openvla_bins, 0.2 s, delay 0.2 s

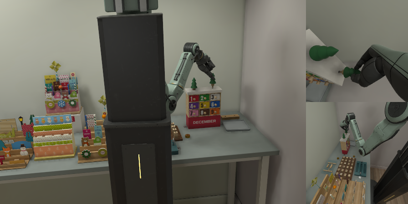R 354 -155 1794, 64 73 23, 11 -39 92, 5, tips 20 38 148, 21 71 150, 9 54 76, -13 52 68. Base. Camera 781, -5 -94 -33

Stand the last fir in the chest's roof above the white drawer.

128 131 129 128 128 128 0 128 128 128 128 128 128 128 128 128 128 128 128 128 128 128
